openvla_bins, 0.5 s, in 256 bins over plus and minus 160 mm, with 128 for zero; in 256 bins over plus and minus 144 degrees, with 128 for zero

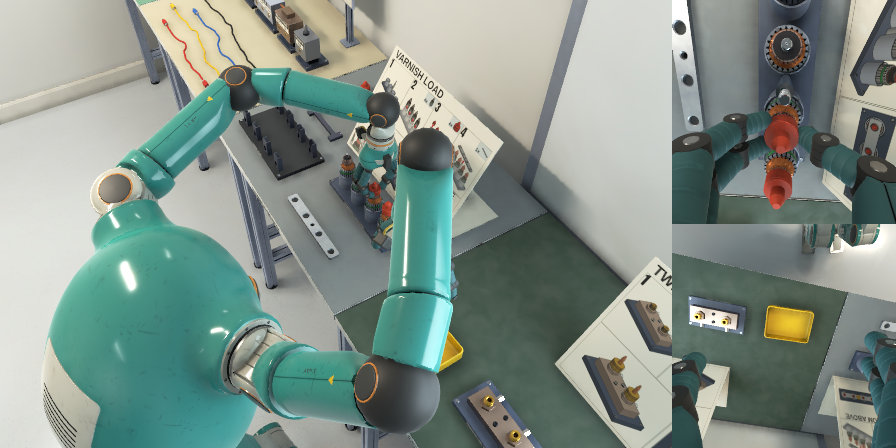R 125 62 965, 4 65 76, -68 -54 49, 126, tips 0 -75 146, 12 74 147, -12 74 147. L 92 -85 1411, -1 62 79, 88 -37 30, 20, tips 0 19 145, 12 -18 146, -12 -18 146. Base. Camera 1144, -4 -65 -76

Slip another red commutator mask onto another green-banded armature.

128 128 128 128 128 128 255 128 128 128 128 128 128 128 128 128 129 132 132 128 128 128 11 128 134 130 128 123 129 128 124 129 128 128 128
